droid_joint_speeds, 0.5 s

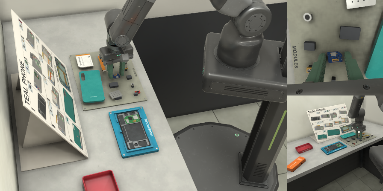R joints -21 53 101 1 26 76, 483 91 14, 0 0 -100, 83 55 0, 33. Torso joints 507. Camera 285 1229 1060, 6 -71 -71, -99 -14 6

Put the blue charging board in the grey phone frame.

[0.00, 0.00, 0.00, 0.00, 0.00, 0.00, 0.73, 0.000]
